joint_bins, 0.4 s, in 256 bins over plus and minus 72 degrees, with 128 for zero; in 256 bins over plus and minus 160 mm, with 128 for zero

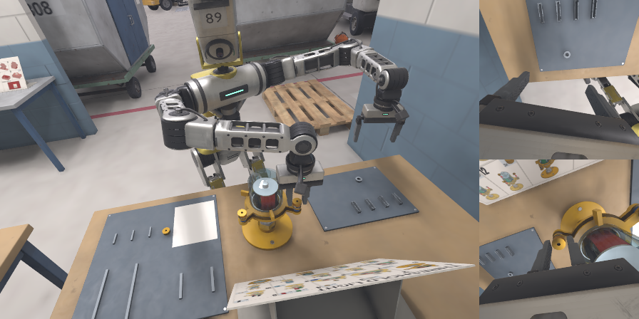R joints 102 12 -102 69 -76 85 -99, 523 -44 161, 0 0 -100, -45 -89 0, 31. L joints 111 60 -109 91 -79 89 -9, 466 347 178, 0 0 -100, -62 -79 0, 110. Torso joints 369. Base. Camera 850 -358 676, -71 33 -63, 49 87 -10

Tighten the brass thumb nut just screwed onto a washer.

129 128 126 128 130 127 125 0 128 128 128 128 128 128 128 255 126 128 128 128
